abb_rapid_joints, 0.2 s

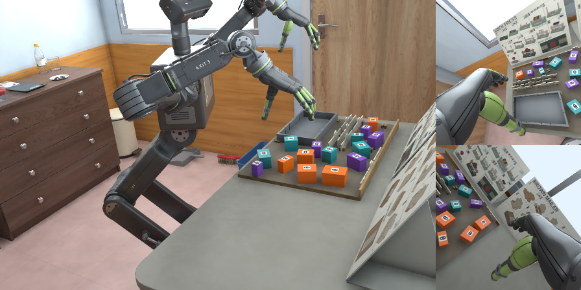R joints 34 107 -8 110 102 -74 18, 377 -442 251, 0 0 -100, 100 0 0, 96, tips 15 -12 123, 21 106 124, 4 106 125, -13 107 122, -28 104 102. L joints 129 13 -84 92 92 -97 79, 426 -27 333, 0 0 -100, -100 0 0, 96, tips 15 12 123, 21 -106 124, 4 -106 125, -13 -107 122, -28 -104 102. Torso joints 339. Camera 367 -1510 658, -15 90 -41, 99 12 -10
T_ROB_R: MoveAbsJ [33.9,106.8,-7.8,110.5,102.4,-74.2,18.0], vmax, fine, tool0;
T_ROB_R: g_MoveTo 96.0;
T_ROB_R: Set_thumb [14.9,-12.0,123.1];
T_ROB_R: Set_index [21.1,105.6,124.3];
T_ROB_R: Set_middle [3.9,106.3,125.3];
T_ROB_R: Set_ring [-12.6,106.7,121.6];
T_ROB_R: Set_little [-28.2,104.3,102.2];
T_ROB_L: MoveAbsJ [129.0,13.2,-83.7,92.1,92.2,-96.7,79.3], vmax, fine, tool0;
T_ROB_L: g_MoveTo 96.0;
T_ROB_L: Set_thumb [15.1,12.0,123.1];
T_ROB_L: Set_index [21.1,-105.7,124.2];
T_ROB_L: Set_middle [4.0,-106.2,125.3];
T_ROB_L: Set_ring [-12.5,-106.9,121.5];
T_ROB_L: Set_little [-28.1,-104.4,102.2];
Set_torso [339.5];

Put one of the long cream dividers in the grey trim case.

T_ROB_R: MoveAbsJ [33.7,106.7,-7.7,110.4,102.3,-74.2,18.0], vmax, fine, tool0;
T_ROB_L: MoveAbsJ [129.0,13.0,-83.7,91.9,92.3,-96.7,79.2], vmax, fine, tool0;
